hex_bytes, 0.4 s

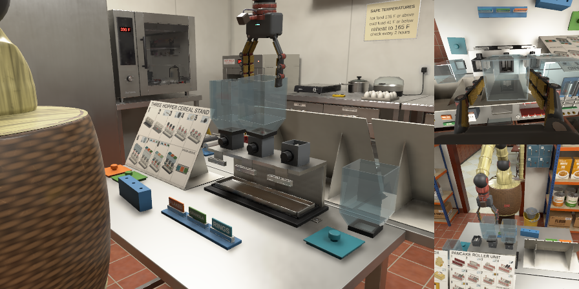R 128 61 984, 0 100 10, -68 -7 73, 99. Base. Camera 435, 0 24 97, 100 2 0

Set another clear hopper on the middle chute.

7CD838835800800800523800800800
